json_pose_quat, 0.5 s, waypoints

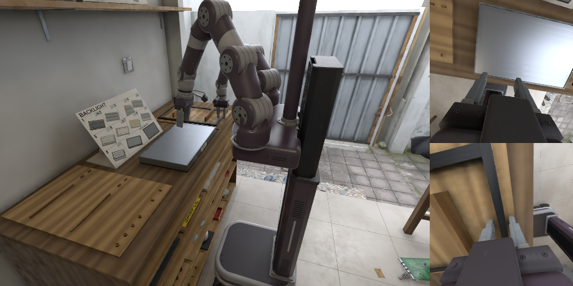R 373 -513 26, -1 0 -100, -100 1 1, 34. L 405 4 207, 16 0 -99, 0 -100 0, 60. Base. Camera -40 866 637, 28 -82 -50, -95 -31 -1
{"right": {"position": [0.373, -0.513, 0.026], "rotation": [0.003, 0.705, -0.709, -0.002], "gripper": 0.034}, "left": {"position": [0.405, 0.004, 0.207], "rotation": [0.002, -0.997, 0.000, -0.082], "gripper": 0.060}, "base": [0.000, 0.000, 0.000]}

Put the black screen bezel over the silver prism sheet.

{"right": {"position": [0.373, -0.513, 0.038], "gripper": 0.000}, "left": {"position": [0.405, 0.004, 0.208]}}
